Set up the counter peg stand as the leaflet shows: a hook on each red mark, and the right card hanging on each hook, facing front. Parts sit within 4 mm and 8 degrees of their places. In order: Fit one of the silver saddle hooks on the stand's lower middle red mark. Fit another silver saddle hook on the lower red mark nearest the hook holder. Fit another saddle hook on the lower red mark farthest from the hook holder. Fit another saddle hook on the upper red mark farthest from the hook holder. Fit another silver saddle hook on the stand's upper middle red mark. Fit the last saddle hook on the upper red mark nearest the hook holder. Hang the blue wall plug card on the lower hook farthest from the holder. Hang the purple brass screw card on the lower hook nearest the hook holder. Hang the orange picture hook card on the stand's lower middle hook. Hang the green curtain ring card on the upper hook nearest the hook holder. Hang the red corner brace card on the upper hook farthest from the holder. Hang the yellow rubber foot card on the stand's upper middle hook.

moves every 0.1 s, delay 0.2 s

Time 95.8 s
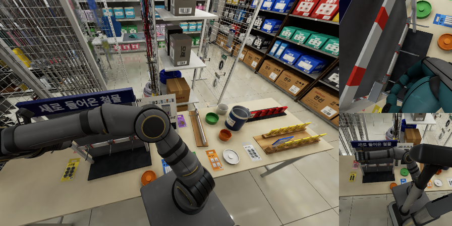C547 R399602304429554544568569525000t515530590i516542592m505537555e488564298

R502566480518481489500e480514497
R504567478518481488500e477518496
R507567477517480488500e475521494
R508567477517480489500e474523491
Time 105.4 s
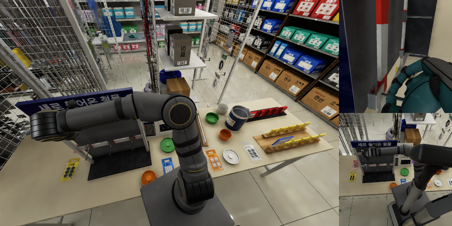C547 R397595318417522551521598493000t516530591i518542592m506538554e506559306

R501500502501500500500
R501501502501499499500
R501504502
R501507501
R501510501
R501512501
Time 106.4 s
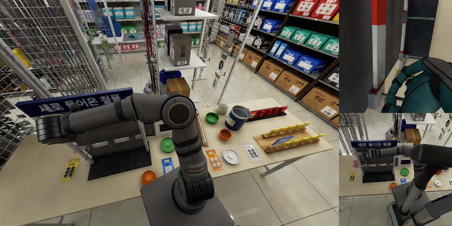C547 R397601318417522551522597494000t516530591i518542592m506538554e506559306

hold
hold
Rt501503499i500498499
Rt500500501i500499500
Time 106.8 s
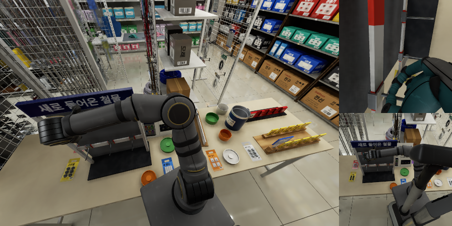C547 R397601318417522551522597494000t516530591i518542592m506538554e506559306

Rt500499500i500501500
Rt500498500i500502500
Rt500497499i500503500
Rt500496500i500503501
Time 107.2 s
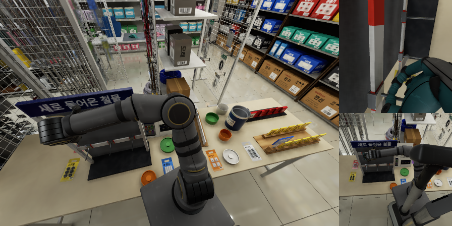C547 R397601318417522551522597494000t516529591i518542592m506538554e506559306

Rt499492501i499511500m500499503
Rt499495501m500500505
Rt499498499i498508499
Rt500502499i498503499m500500505
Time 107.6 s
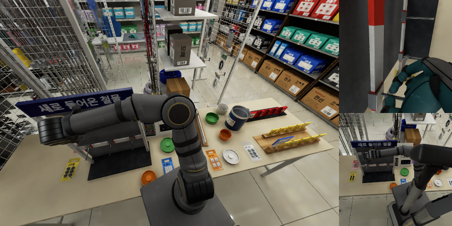C547 R397601318417522551522597494007t515524591i517550592m506537555e506559306

R504498498t500502499
R511496494i499500500m500499503
R519493487499501500500
R526491481498504499500e518490490
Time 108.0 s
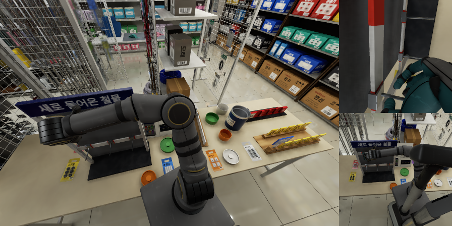C547 R398601317417522551522597494009t515524590i515555591m506537561e507559306

R532494479495507497500
R537501483493511496500
R542508490490515494500
R546513496489517494500
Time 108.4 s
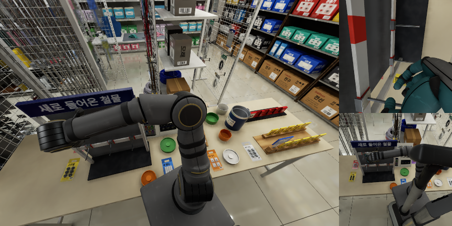C547 R407599311420525554523597489009t515524590i515555592m506536562e514556302

R547515500489517493500
R547517503489517493500
R547517504489517493500
R548517505489517493500
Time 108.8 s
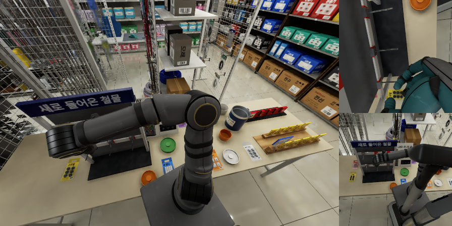C547 R424604309434538565526593473009t515524590i515554592m506536562e522556304

R548516505489517493500
R547515505489517493500
R545514504489517494500
R541512504490515494500
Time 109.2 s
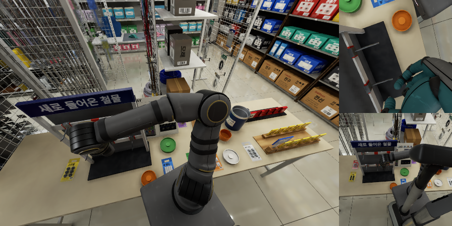C547 R441611310452552571526586455009t515524590i515554592m506536562e531559309

R531508503493511495500
R518504502496507497500
hold
R501500501499501499500
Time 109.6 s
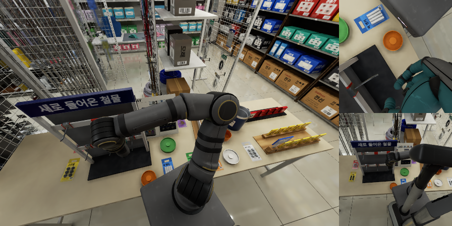C547 R455615311467562571523579443009t515524590i515554592m506536562e537563312

hold
hold
hold
hold
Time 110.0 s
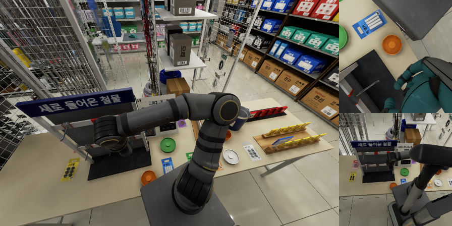C547 R456615311469563571523578441009t515524590i515554592m506536562e537563312

B500499500
B500491500
B501476500
B502461500
B502450499
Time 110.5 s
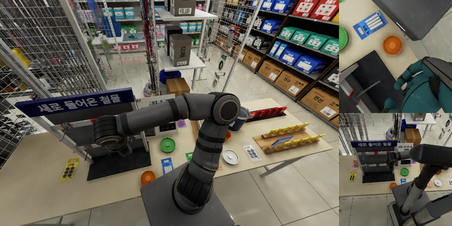C547 R456615312469563571523578442009t515524590i515554592m506536562e539563313

B502445499
B502447499
B502456500
B501470500
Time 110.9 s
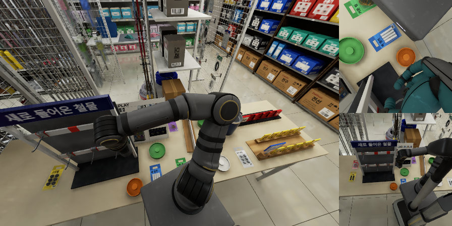C547 R455615311469563571522578441009t515524590i515554592m506536562e537563311

hold
hold
hold
hold
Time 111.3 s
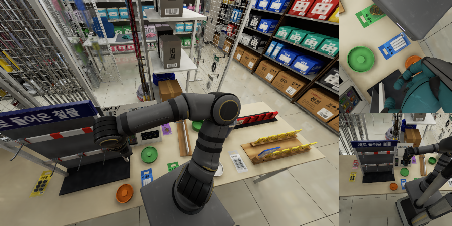C547 R455615311469563571523578441009t515524590i515554592m506536562e537563312

hold
hold
hold
R509507515497503498500
